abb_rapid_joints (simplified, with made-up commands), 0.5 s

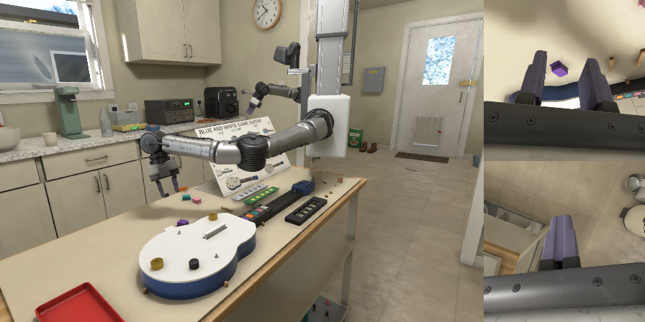R joints 135 72 -116 121 88 -76 -138, 480 -360 271, 52 2 -85, 10 -99 4, 0. L joints 75 60 -62 58 71 -112 122, 526 614 98, -24 5 -97, -77 -62 15, 38. Torso joints 270. Base. Camera 48 1365 436, 26 -93 -27, -96 -27 -3
T_ROB_R: MoveAbsJ [135.1,71.6,-115.7,120.9,87.9,-76.2,-137.6], v10, fine, tool0;
T_ROB_R: g_MoveTo 0.0;
T_ROB_L: MoveAbsJ [74.6,60.0,-61.7,57.7,70.9,-111.6,122.0], v10, fine, tool0;
T_ROB_L: g_MoveTo 38.4;
Set_torso [270.4];
Set_base [0.0,0.0,0.0];

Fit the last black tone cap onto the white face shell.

T_ROB_R: MoveAbsJ [135.1,71.6,-115.7,121.1,87.8,-76.2,-137.4], v200, fine, tool0;
T_ROB_L: MoveAbsJ [74.6,60.0,-61.7,57.7,70.9,-111.5,121.8], v300, fine, tool0;
Set_base [0.1,0.0,-9.1];
